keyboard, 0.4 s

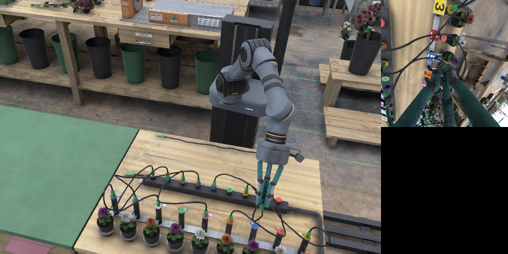R 250 862 687, -14 86 -49, 70 -26 -66, 14. Base. Camera 1861, 1 63 78, 100 -2 0

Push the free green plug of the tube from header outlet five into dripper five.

> a9 f36 s11 k3 q2 j1 x14
